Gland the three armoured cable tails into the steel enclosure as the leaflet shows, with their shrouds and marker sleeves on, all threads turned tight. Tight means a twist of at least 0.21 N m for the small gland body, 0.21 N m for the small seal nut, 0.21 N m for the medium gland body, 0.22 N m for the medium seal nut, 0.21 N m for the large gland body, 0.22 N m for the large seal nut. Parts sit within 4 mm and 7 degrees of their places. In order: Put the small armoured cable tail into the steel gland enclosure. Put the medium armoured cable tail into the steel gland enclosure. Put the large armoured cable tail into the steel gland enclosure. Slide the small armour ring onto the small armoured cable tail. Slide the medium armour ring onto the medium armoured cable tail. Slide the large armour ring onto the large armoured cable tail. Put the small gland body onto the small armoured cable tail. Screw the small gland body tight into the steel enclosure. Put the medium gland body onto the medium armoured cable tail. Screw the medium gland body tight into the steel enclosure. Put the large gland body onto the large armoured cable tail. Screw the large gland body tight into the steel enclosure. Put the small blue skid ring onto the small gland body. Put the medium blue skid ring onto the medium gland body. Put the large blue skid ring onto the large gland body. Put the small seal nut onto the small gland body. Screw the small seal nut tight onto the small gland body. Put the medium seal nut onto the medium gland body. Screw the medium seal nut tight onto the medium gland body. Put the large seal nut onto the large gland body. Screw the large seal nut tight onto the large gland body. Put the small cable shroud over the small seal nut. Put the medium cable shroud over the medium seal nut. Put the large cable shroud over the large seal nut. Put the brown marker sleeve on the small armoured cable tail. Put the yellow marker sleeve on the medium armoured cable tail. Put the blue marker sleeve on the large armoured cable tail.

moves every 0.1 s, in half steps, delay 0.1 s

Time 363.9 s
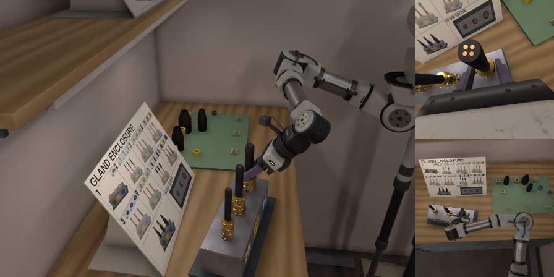C530 R526646455437573526539501592046e565595529

R500498498512482530500
R500498500510484531500
R502500500507484529500
R502500500507482529500
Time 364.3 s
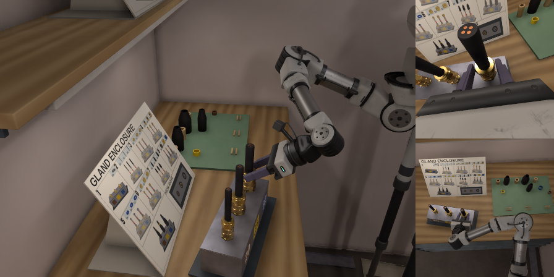C530 R526646455419554522527501596046e566591529

R502500500507484527500
R505500505503492518500
R504500509
R480502512500500500500
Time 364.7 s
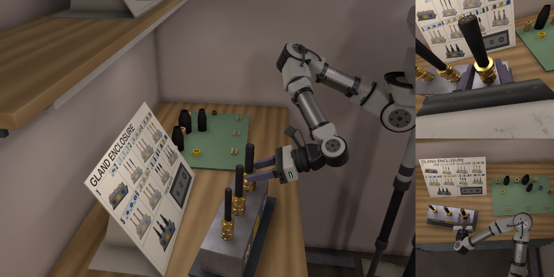C530 R527646455408538515516501599047e567589528

R454506515
R439508519
R440510515
R458508506
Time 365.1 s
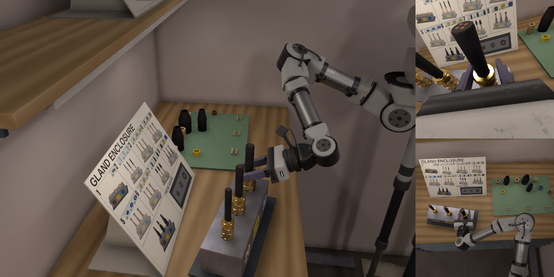C530 R520646456408537513515502599048e567590531

R486504492
R521498482
R546494485
R560492485e498486480
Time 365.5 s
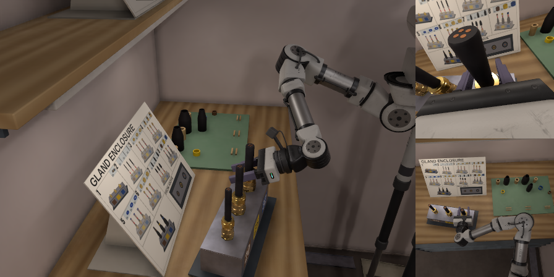C530 R516647456409538515516501599047e566591530

R560492485e497488482
R538494499
R514498512
R481502516
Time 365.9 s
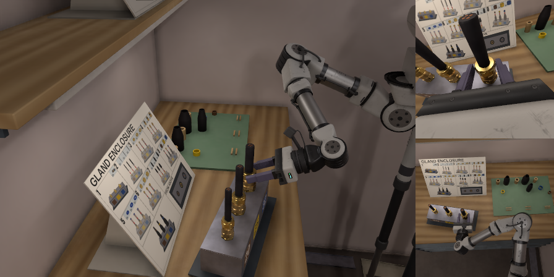C530 R527646455408537514516501599046e566590528

R454506517
R438508517
R441508513
R458506506
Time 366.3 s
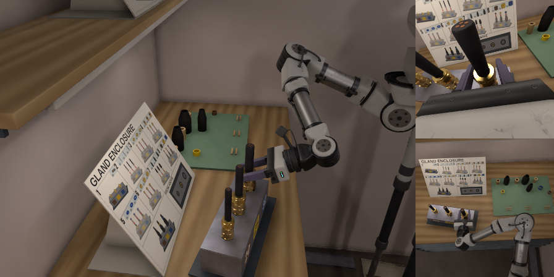C530 R520647456408538513515502599048e567591531

R486502490
R521498482
R546494485e497492484
R560492485e498488480
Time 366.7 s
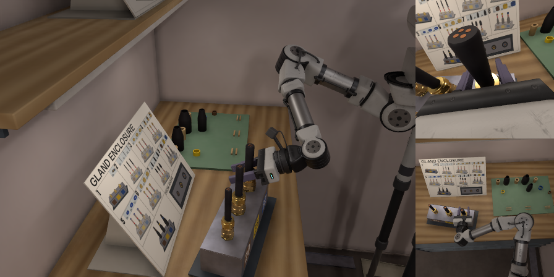C530 R516647456409538515517501599048e566592530

R560492485
R540494499
R516498511
R481502516
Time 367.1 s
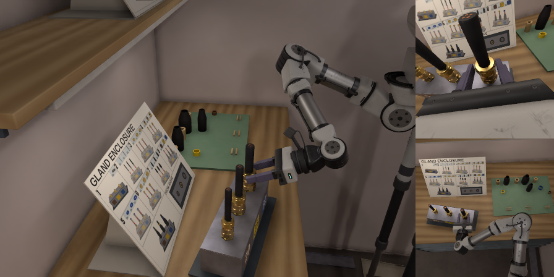C530 R527646454408538514516501599046e566590528

R452506517
R439508519
R441510513
R458508504
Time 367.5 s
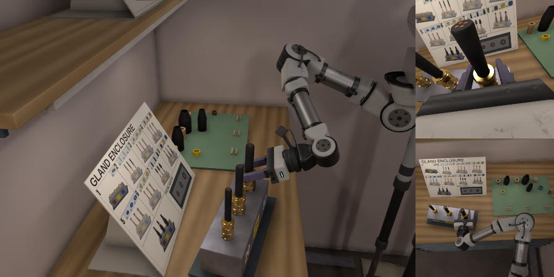C530 R520647456408538513515502599048e567591531

R484504491
R521496484e497492482
R548494485
R560492485
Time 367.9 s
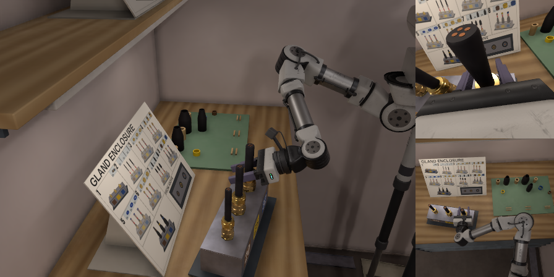C530 R516648456409538515517501599047e566591530

R560492485
R541496501
R516498511
R481502516
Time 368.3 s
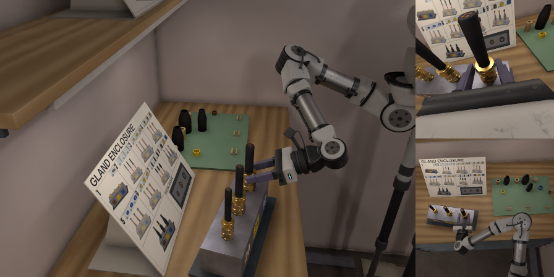C530 R527647455408538515516501599046e566591528

R452504517
R438508517e505500515
R441508513
R458506506
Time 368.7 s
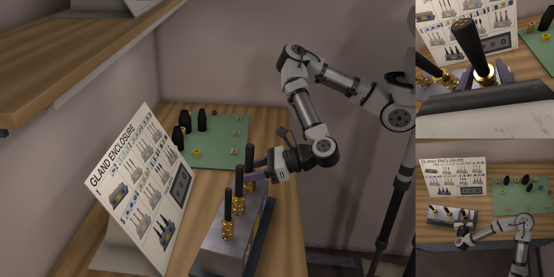C530 R520647456408538513515502599048e567591531

R486502490
R519498484
R546494485
R562492484
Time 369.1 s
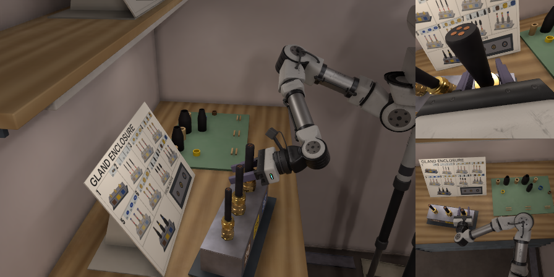C530 R516648456409538515517501599047e566591530

R560492485
R538496499e501490494
R516498509
R490502514
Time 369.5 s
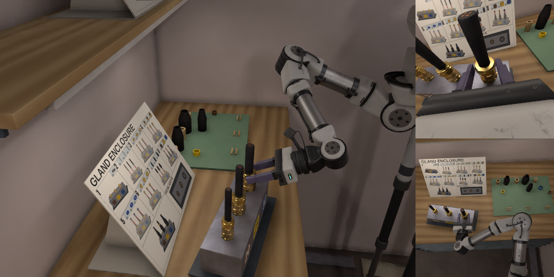C530 R527647454408538514516501599046e566590528

R472504513
R462506515
R462506513
R461506511
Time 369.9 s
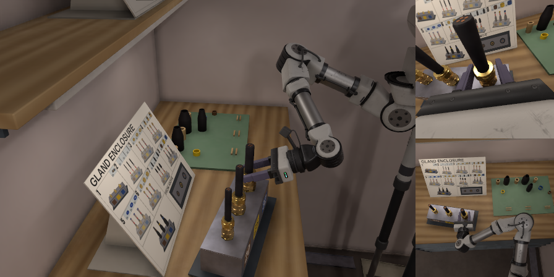C530 R523647456408537514515502599047e567590530

R461506511
R472506503
R490504492
R512498486
